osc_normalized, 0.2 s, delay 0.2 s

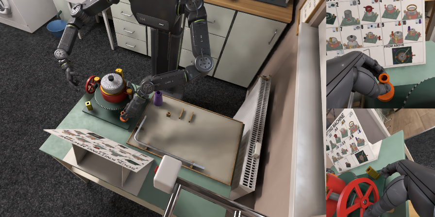R 531 -266 106, -9 95 -30, 95 0 -30, 78, tips 12 -6 104, 20 84 105, 6 85 105, -8 34 55, -18 33 50. L 620 56 107, 15 -56 -82, -97 -25 -1, 13, tips 14 -25 105, 20 -51 106, 6 -52 105, -8 -36 47, -18 -35 43. Base. Camera 1046 425 981, -52 -18 -83, -39 92 4

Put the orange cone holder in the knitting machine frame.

[0.000, 0.000, 0.000, 0.000, 0.000, 0.000, -0.94, 0.000, 0.000, 0.000, 0.000, 0.000, 0.000, 0.000, 0.000, 0.000, 0.000, 0.000, 0.000, 0.000, 0.000, 0.000, 0.000, 0.000, -0.025, 0.000, 0.000, 0.000, 1.00, 0.000, 0.000, 0.000, 0.000, 0.000, 0.000, 0.000, 0.000, 0.000, 0.000, 0.000, 0.000, 0.000, 0.000, 0.000, 0.000, 0.000, 0.000]
